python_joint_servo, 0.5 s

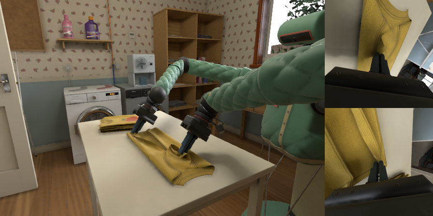R joints 107 37 -113 110 -116 50 -28, 843 -56 22, 56 25 -79, 72 32 61, 4. L joints 114 44 -118 135 59 -87 27, 651 178 28, 56 25 -79, 72 32 61, 4. Torso joints 460. Camera 767 789 343, -7 -97 -24, -100 8 -2
right.servo_j([1.868, 0.647, -1.975, 1.912, -2.024, 0.875, -0.489])
right.gripper.move(0.004)
left.servo_j([1.982, 0.768, -2.052, 2.353, 1.027, -1.510, 0.473])
left.gripper.move(0.004)
torso.move(0.460)

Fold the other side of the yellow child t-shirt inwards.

right.servo_j([1.876, 0.642, -1.975, 1.904, -1.985, 0.887, -0.515])
right.gripper.move(0.035)
left.servo_j([1.988, 0.777, -2.040, 2.348, 1.058, -1.500, 0.455])
left.gripper.move(0.035)
